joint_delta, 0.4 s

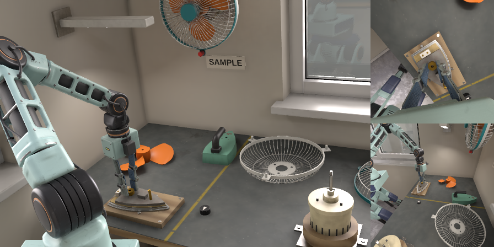R joints -49 46 -58 114 52 51 88, 471 30 71, 0 1 -100, 80 -60 0, 26. Torso joints 322. Camera -665 -384 793, 90 17 -41, 13 -98 -11

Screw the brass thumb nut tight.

R449572413498578567969494 T499
